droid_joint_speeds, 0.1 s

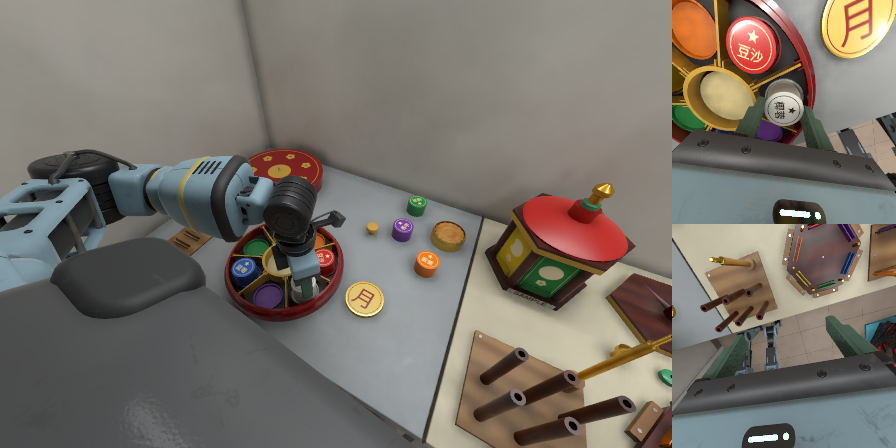R joints 131 64 -85 124 -73 102 -119, 389 -290 282, 1 1 -100, 0 -100 -1, 110. L joints 87 62 -78 127 72 -88 29, 381 272 56, 0 1 -100, -57 -82 -1, 50. Torso joints 429. Base. Head 34 46. Camera 169 45 539, 57 39 -72, 56 -83 0

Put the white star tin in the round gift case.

[0.00, 0.00, 0.00, 0.00, 0.00, 0.00, 0.00, 0.00, -0.04, 0.00, -0.02, -0.03, -0.04, 0.04, -0.02, 0.65, 0.000, 0.000, 0.000, 0.00, 0.00, 0.00]
